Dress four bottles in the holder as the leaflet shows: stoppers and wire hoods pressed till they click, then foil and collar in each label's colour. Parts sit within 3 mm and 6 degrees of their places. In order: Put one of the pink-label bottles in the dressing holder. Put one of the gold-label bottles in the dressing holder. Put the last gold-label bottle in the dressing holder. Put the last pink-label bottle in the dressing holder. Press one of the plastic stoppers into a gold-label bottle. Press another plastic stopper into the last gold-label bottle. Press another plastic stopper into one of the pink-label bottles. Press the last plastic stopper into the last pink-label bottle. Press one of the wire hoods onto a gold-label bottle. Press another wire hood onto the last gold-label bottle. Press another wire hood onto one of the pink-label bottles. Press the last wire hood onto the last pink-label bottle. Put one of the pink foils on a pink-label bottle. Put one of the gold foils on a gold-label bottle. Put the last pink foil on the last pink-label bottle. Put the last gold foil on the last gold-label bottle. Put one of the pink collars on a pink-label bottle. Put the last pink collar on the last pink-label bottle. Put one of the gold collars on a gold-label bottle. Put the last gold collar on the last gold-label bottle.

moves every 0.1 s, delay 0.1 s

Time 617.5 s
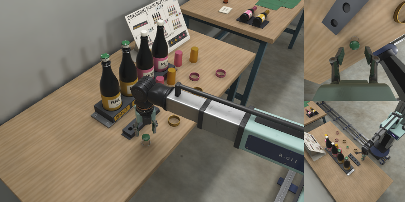C545 R493706419500600500598500521058e514648406

R500523500
R500527500
R501524500
R501518500
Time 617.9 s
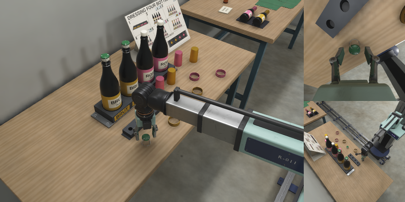C545 R493715419500600499598500521058e514655406

R500510500
hold
hold
R500500500501500500466
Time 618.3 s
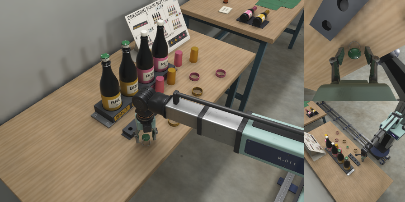C545 R493717419500600499598500521058e514657406

hold
hold
hold
hold
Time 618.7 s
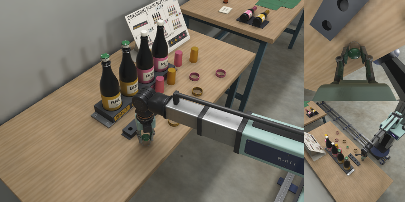C545 R493717419500600500598500521034e514657405

hold
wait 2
R500489502500499500500
R500477504500497500500
R500464514500496500500
